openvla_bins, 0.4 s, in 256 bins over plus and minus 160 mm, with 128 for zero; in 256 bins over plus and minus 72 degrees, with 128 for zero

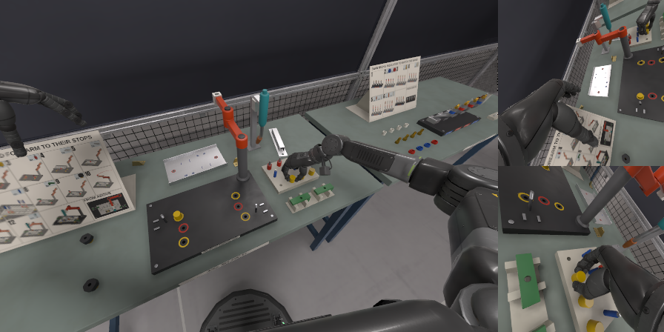R 175 49 735, 0 68 73, -93 -26 24, 15, tips 15 30 124, 23 60 125, 6 61 125, -10 41 58, -21 41 52. L -428 -68 393, 0 68 74, -44 66 -61, 96, tips 15 12 123, 21 -106 124, 4 -106 125, -13 -107 122, -28 -104 102. Base. Head -9 47. Camera 613, 0 -68 -73

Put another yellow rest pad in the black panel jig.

111 116 99 128 128 128 2 128 128 128 128 128 128 128 128 128 127 129 127 128 128 128 128 128 128 128 128 128 255 128 128 128 128 128 128 128 128 128 128 128 128 128 128 128 128 128 128 128 128
